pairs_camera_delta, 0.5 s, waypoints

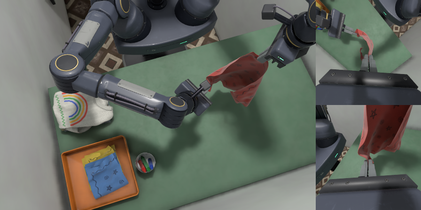R 165 -58 806, 55 -35 76, 68 71 -17, 2. L 288 -131 631, -14 17 97, 53 -82 23, 2. Base. Camera 984, 0 -25 -97

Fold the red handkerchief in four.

R: position x=-36 y=+6 z=-24 rotation rx=-11.0 ry=-11.0 rz=+10.9 grip=+1 | L: position x=+14 y=-2 z=+27 rotation rx=+3.9 ry=-11.2 rz=-12.3 grip=+1
